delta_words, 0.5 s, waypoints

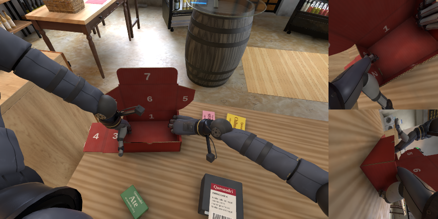R 59 601 401, -14 80 59, -99 -15 -2, 6, tips 14 35 123, 21 55 124, 4 57 124, -12 59 121, -27 61 109. L -153 580 309, 7 86 -50, 4 -51 -86, 96, tips 15 36 106, 21 -130 107, 5 -131 108, -13 -132 104, -31 -125 83. Base. Head 20 50. Camera 1424, 0 76 65, 100 0 0

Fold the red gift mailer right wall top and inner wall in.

R right 2 down 18 near 4 tipnear 2 cw 1 tipleft 3 close 6t503517494i500496498m500498499r500498500l500499500 L left 2 up 15 tipnear 2 ccw 1t500500500i500501500m489496500r508501500l500499500 B500500500
